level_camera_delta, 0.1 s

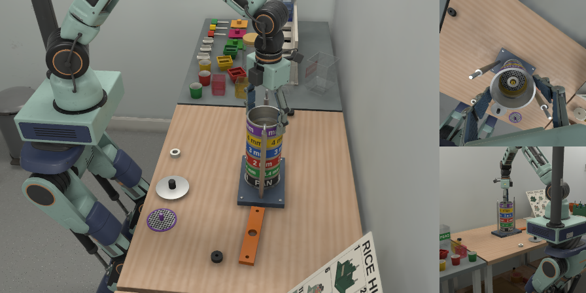R 104 705 965, 0 100 0, 63 0 -78, 102. Base. Camera 934, -1 64 77, 100 2 0

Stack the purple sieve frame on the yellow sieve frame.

R500500500500500500507 B500500500
